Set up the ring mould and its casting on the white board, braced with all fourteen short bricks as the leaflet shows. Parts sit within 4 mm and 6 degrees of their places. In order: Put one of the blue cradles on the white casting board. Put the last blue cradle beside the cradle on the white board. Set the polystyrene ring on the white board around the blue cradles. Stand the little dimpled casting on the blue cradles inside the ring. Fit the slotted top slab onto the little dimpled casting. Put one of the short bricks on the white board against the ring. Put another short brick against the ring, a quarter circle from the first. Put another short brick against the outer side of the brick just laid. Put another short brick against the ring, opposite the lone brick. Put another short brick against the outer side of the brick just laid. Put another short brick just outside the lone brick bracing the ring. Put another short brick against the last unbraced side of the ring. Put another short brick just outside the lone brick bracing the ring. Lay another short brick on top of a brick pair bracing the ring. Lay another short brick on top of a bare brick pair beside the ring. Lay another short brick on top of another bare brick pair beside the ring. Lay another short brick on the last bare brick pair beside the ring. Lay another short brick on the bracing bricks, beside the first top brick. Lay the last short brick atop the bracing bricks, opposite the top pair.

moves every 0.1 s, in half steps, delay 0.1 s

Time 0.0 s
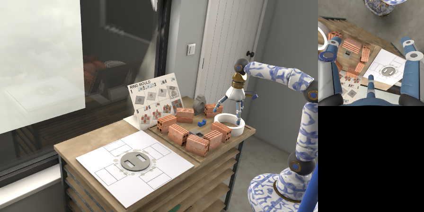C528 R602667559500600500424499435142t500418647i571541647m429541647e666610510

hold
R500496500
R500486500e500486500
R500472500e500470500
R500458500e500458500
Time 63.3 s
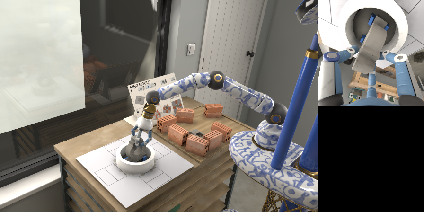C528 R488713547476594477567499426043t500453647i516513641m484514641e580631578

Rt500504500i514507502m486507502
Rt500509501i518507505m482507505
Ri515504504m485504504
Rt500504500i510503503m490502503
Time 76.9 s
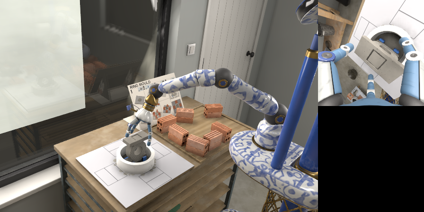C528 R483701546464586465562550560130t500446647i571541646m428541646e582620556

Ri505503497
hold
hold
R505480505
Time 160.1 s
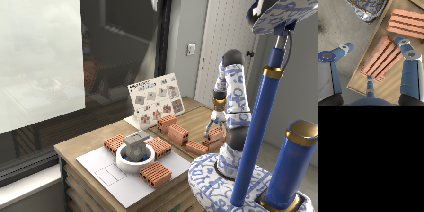C528 R599718592511599487437517576116t500446647i564531649m435533649e588595547

hold
hold
R491466494
R477436488500502500500
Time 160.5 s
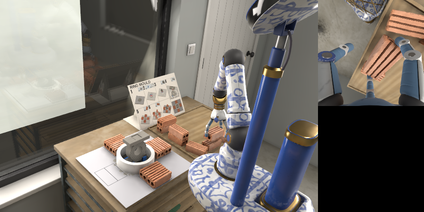C528 R599717592511599487437517576116t500446647i565531649m435533649e588594547

R452418475500512500500
R429420461500522500500
R409436451500528500500
R399454445500530500500
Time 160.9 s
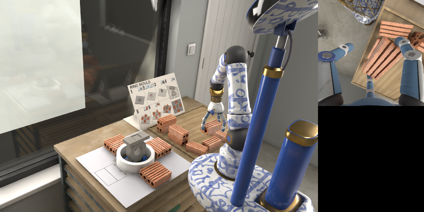C528 R590702587510599486443517580116t500446647i565531649m435533649e586587534

R392472442500532500500
R389480443500532502500
R386484441498532502500
R387482443498532502500
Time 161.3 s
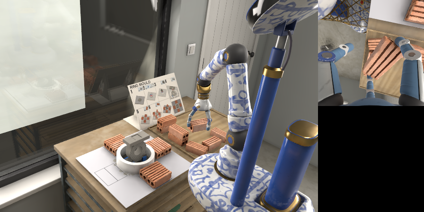C528 R568695575507599485463517591116t500446647i565531649m435533649e582583524

R387484443498532502500
R389484443500532502500
R387482443500532502500
R387482443500532502500
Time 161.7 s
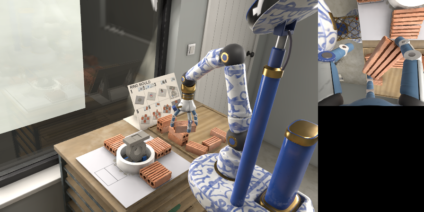C528 R545692563504599483484517597116t500446647i565531649m435533649e578582518

R387484443500532502500
R385484444500532502500
R385482446500532502500
R385484446501532504500
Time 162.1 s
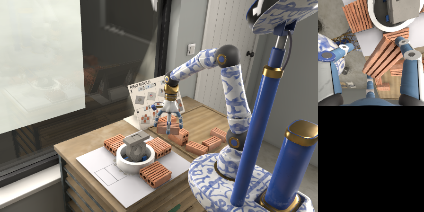C528 R521689551500599483507517598116t500446647i565531649m435533649e572583516

R385484446501532504500
R385482446500532502500
R383482446500532502500
R383484446501532504500
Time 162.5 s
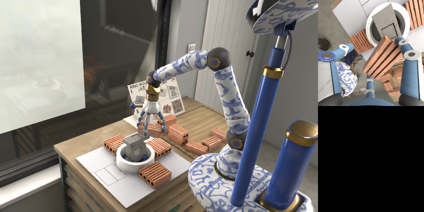C528 R497685539496599484530517594116t500446647i565531649m435533649e562586514

R385486446501532504500
R385492448500532502500
R388512449500532502500
R395536454500534502500
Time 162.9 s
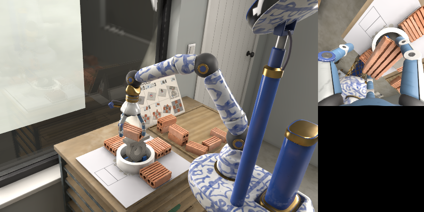C528 R473683527492599485550517585116t500446647i565531649m435533649e549592511

R418570466501532504500
R440598477501528504500
R469616488500518502500
R487624496500510502500
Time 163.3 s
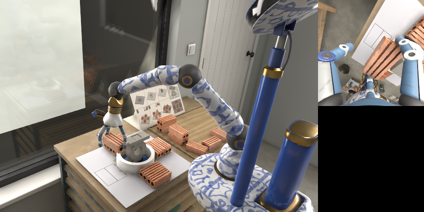C528 R455696520489599487568517571116t500446647i565531649m436533649e535604509

R500622502
R502610502
R502586502
R502558502
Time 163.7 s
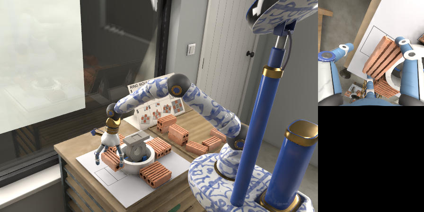C528 R453721519488598487571517568116t500446647i565531649m436533649e526615510

R502528502
R502508502
hold
hold
